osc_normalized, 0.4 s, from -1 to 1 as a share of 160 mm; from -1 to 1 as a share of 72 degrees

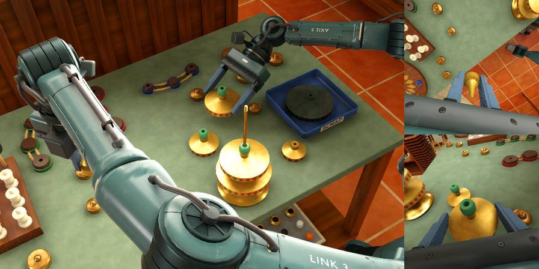R 581 -196 61, 27 82 -51, 95 -31 -1, 87. L 592 224 295, -1 0 -100, -99 -11 1, 27. Base. Camera 195 504 891, 35 -54 -77, -87 -49 -5

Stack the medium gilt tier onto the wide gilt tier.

[-0.140, 0.162, 0.518, 0.004, -0.004, 0.069, -0.39, 0.000, 0.000, 0.000, 0.000, 0.000, 0.000, 1.00, 0.000, 0.000, 0.000]
